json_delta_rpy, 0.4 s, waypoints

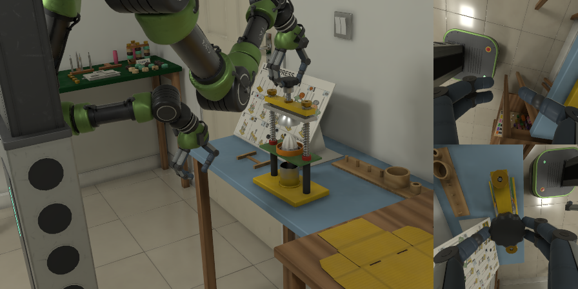R 602 136 343, -3 0 -100, -100 0 3, 47, tips 0 -31 144, 12 33 147, -12 34 146. L 303 155 122, 0 0 -100, 99 13 0, 34, tips 0 27 130, 12 -25 131, -12 -25 131. Base. Camera -228 -1056 732, 41 83 -37, 88 -47 -7

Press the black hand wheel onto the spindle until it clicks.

{"right": {"position": {"x": -0.5, "y": -0.3, "z": -8.9}, "grip": 0.26, "thumb": {"thumb_x": 0.0, "thumb_y": 39.0, "thumb_z": -17.0}, "index": {"index_x": 0.0, "index_y": -36.9, "index_z": -14.0}, "middle": {"middle_x": 0.0, "middle_y": -37.9, "middle_z": -14.0}}, "left": {"position": {"x": 0.0, "y": -0.1, "z": 0.0}, "thumb": {"thumb_x": 0.0, "thumb_y": -0.1, "thumb_z": 0.1}, "index": {"index_x": 0.0, "index_y": 0.1, "index_z": -0.7}, "middle": {"middle_x": 0.0, "middle_y": 0.2, "middle_z": 0.0}}, "base": {"forward": 0.0, "left": -0.1, "turn_left": 0.0}}
